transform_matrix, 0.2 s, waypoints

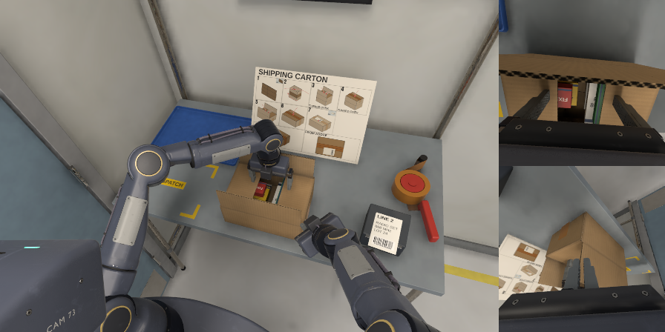R 427 -172 1038, 52 43 -74, -76 63 -16, 6. L 581 -24 973, 0 0 -100, 0 -100 0, 110. Base. Camera 35 -226 1832, 54 27 -79, 32 -94 -10
right matrix: -0.401 -0.757 0.515 0.427 -0.646 0.633 0.427 -0.172 -0.649 -0.162 -0.743 1.038; gripper: 0.006
left matrix: 1.000 0.001 0.005 0.581 0.001 -1.000 -0.001 -0.024 0.005 0.001 -1.000 0.973; gripper: 0.110
base: 0.000 0.000 0.000

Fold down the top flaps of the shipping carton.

right matrix: -0.414 -0.745 0.522 0.407 -0.642 0.646 0.412 -0.130 -0.645 -0.165 -0.746 1.036; gripper: 0.040
left matrix: 1.000 0.002 0.004 0.580 0.002 -1.000 -0.003 -0.025 0.004 0.003 -1.000 0.971
